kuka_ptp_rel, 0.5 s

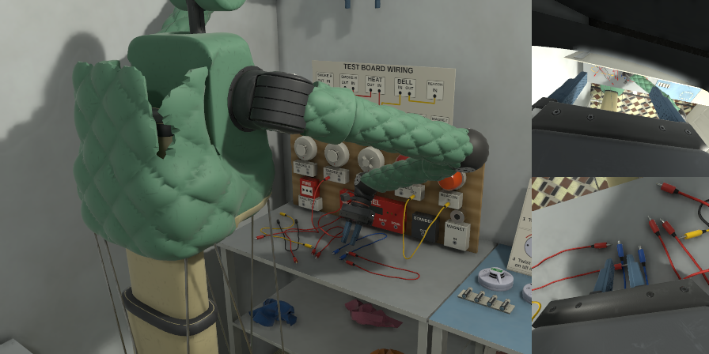R joints 68 32 -108 94 100 -79 -121, 581 -97 54, -58 0 -82, 0 100 0, 24. L joints 126 18 -108 68 123 -97 47, 882 34 812, 0 0 -100, 0 -100 0, 110. Torso joints 922. Camera -861 -1030 921, 70 63 -34, 65 -76 -6

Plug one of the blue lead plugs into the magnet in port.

R: PTP_REL {A1 -2.04, A2 -0.40, A3 -1.52, A4 0.02, A5 -2.32, A6 2.54, A7 0.37}
L: PTP_REL {A1 -0.07, A2 -0.01, A3 -0.02, A4 -0.02, A5 -0.02, A6 0.05, A7 -0.02}
